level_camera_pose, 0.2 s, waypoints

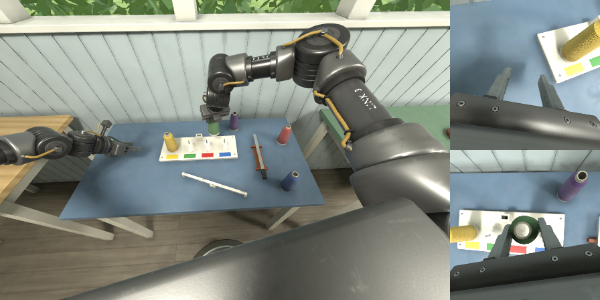R -55 456 538, -15 87 47, 95 0 31, 46. L -430 546 450, 30 76 57, 89 0 -46, 50. Base. Head -14 52. Camera 640, 0 79 62, 100 0 0
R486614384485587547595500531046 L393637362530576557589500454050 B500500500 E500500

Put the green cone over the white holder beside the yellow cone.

R473612380484587548595500531033 L393637362530576558589500454050
